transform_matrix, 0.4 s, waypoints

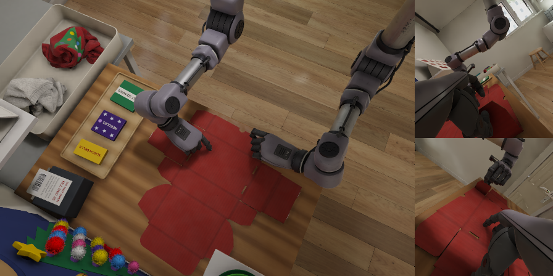R 442 -118 13, 0 0 -100, 0 100 0, 72, tips 14 -12 122, 26 106 124, 5 44 74, -11 40 66, -27 38 60. L 356 70 54, 1 -51 -86, -3 86 -51, 16, tips 15 -27 107, 23 -73 110, 5 -43 74, -11 -40 66, -27 -38 60. Base. Camera 656 106 890, -27 -20 -94, -53 85 -3
right matrix: -1.000 0.003 -0.003 0.442 0.003 1.000 0.000 -0.118 0.003 0.000 -1.000 0.013; gripper: 0.072; thumb: 0.014 -0.012 0.122; index: 0.026 0.106 0.124; middle: 0.005 0.044 0.074; ring: -0.011 0.040 0.066; little: -0.027 0.038 0.060
left matrix: -1.000 -0.026 0.014 0.356 -0.029 0.862 -0.506 0.070 0.001 -0.506 -0.862 0.054; gripper: 0.016; thumb: 0.015 -0.027 0.107; index: 0.023 -0.073 0.110; middle: 0.005 -0.043 0.074; ring: -0.011 -0.040 0.066; little: -0.027 -0.038 0.060
base: 0.000 0.000 0.000

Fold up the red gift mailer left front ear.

right matrix: -1.000 0.007 0.000 0.439 0.007 1.000 0.005 -0.118 0.000 0.005 -1.000 0.004; gripper: 0.057; thumb: 0.013 -0.007 0.123; index: 0.024 0.091 0.128; middle: 0.005 0.044 0.075; ring: -0.011 0.040 0.067
left matrix: -1.000 -0.024 0.015 0.356 -0.028 0.848 -0.530 0.030 0.000 -0.530 -0.848 0.029; gripper: 0.023; thumb: 0.015 -0.021 0.109; middle: 0.005 -0.043 0.075
base: -0.001 -0.001 0.000
